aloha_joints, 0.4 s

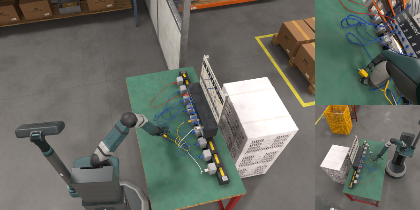R joints 54 44 112 -14 -17, 392 -447 15, -12 -14 -98, 77 -64 0, 10, tips 15 29 124, 15 64 126, 6 44 74. Torso joints 628. Base. Camera -700 -373 1874, 60 -1 -80, -4 -100 -2
[0.940, 0.765, 1.956, -0.248, -0.303, 0.10, 0.015, 0.029, 0.124, 0.015, 0.064, 0.126, 0.006, 0.044, 0.074, 0.628, 0.000, 0.000, 0.000]

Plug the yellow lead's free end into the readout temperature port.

[0.940, 0.768, 1.954, -0.249, -0.304, 0.00, 0.015, 0.037, 0.125, 0.016, 0.055, 0.126, 0.006, 0.044, 0.074, 0.628, 0.000, 0.000, 0.000]
